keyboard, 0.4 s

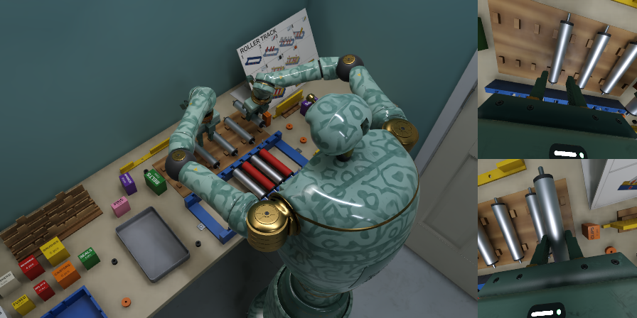R 69 1188 1150, -18 97 19, 75 1 67, 31. L -106 1165 1002, 1 100 0, 74 0 67, 36. Base. Camera 2134, 1 79 62, 100 -1 0

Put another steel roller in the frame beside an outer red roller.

R> d50 r26 s65 q1 x31
